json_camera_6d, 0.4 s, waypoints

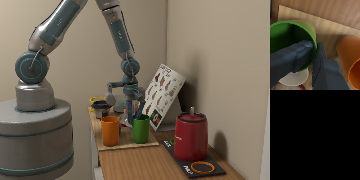R -12 139 1453, 4 97 26, -98 9 -18, 5. Camera 610, 0 -97 -25
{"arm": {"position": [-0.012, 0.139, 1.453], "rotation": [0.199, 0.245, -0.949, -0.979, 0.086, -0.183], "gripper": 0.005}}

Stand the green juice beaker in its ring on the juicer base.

{"arm": {"position": [-0.012, 0.135, 1.453], "rotation": [0.200, 0.245, -0.949, -0.979, 0.088, -0.183], "gripper": 0.000}}
